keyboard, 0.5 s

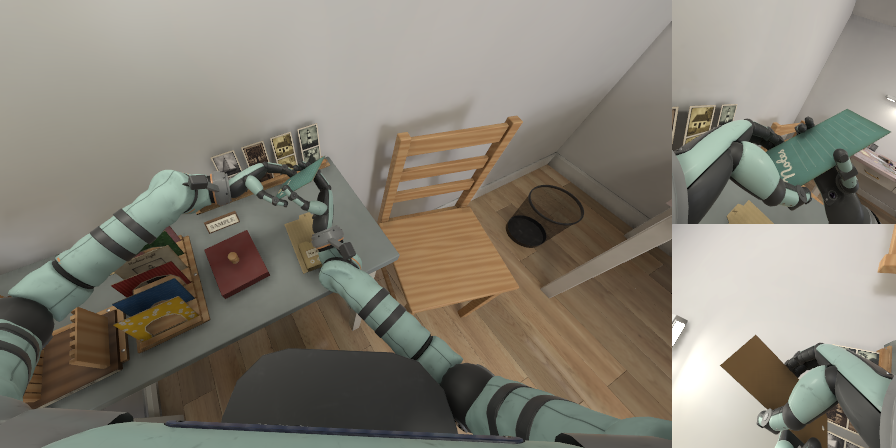R -76 372 348, -71 -66 25, 33 0 94, 47, tips 12 8 105, 17 70 106, 4 65 105. L -95 417 356, 91 29 -30, -33 5 -94, 50, tips 12 -8 105, 17 -71 106, 4 -69 106. Base. Head 2 52. Camera 583, 0 84 55, 100 0 0

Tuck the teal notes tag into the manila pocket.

R> x1 thumb 0 -4 0 index -1 2 0 L> x17 thumb 1 -3 0 index 0 3 0 middle 0 3 0
